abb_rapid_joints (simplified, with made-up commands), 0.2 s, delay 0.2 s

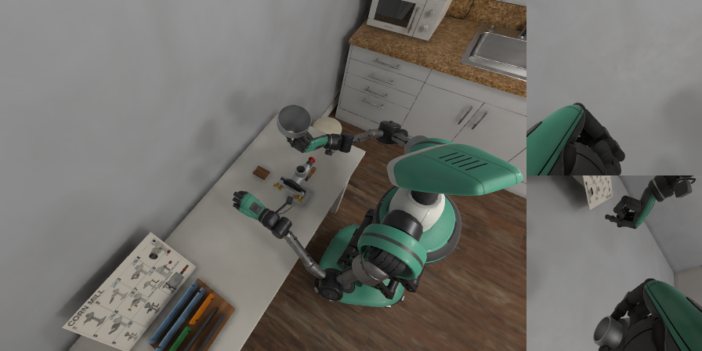R joints 56 37 -49 126 -1 -36 -41, 534 0 438, 95 0 31, 0 100 0, 18, tips 14 24 124, 15 68 125, 6 45 62, -10 43 56, -22 42 50. L joints 18 24 8 122 19 -41 19, 589 299 335, 85 -12 -52, -53 -15 -83, 0, tips 21 -44 80, 17 -48 124, 6 -44 75, -10 -40 66, -22 -39 59. Torso joints 298. Base. Camera 168 568 1257, 36 -36 -86, -80 -59 -9
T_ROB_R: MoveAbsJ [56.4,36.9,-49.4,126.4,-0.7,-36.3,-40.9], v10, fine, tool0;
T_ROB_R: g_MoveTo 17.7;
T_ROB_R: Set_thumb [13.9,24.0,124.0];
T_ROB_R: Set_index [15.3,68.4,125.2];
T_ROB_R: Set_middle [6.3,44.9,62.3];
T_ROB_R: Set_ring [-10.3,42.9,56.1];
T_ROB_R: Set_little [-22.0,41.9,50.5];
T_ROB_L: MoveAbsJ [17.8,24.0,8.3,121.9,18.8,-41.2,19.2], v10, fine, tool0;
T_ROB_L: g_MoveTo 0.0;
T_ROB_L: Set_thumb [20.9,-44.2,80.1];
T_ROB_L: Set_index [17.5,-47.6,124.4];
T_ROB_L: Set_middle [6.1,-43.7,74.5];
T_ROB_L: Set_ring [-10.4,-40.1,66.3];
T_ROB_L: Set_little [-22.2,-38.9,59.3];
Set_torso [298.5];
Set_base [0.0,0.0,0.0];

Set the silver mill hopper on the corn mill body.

T_ROB_R: MoveAbsJ [56.4,36.7,-49.4,126.9,-0.9,-36.8,-40.9], v300, fine, tool0;
T_ROB_R: g_MoveTo 2.3;
T_ROB_R: Set_thumb [17.5,54.1,113.8];
T_ROB_R: Set_index [19.2,40.0,114.8];
T_ROB_R: Set_middle [6.3,44.1,62.9];
T_ROB_R: Set_ring [-10.6,42.4,55.7];
T_ROB_R: Set_little [-21.6,41.9,50.4];
T_ROB_L: MoveAbsJ [17.3,24.0,8.7,122.4,19.0,-41.2,19.3], v300, fine, tool0;
T_ROB_L: Set_thumb [21.3,-43.9,80.0];
T_ROB_L: Set_index [17.3,-46.9,124.6];
T_ROB_L: Set_middle [6.1,-43.5,75.2];
T_ROB_L: Set_ring [-10.4,-39.7,66.5];
T_ROB_L: Set_little [-22.2,-38.5,59.7];
Set_base [-52.0,15.7,-0.4];
